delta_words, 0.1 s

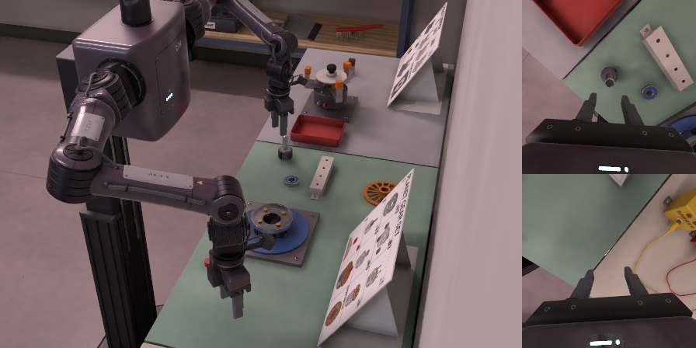R -81 1094 1049, 0 100 0, 45 0 -89, 56. L 40 1162 1874, 0 100 0, 44 0 -90, 45. Base. Camera 1289, -1 58 81, 100 2 0

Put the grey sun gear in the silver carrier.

R right 0 L right 7 down 4 away 3 B500500500
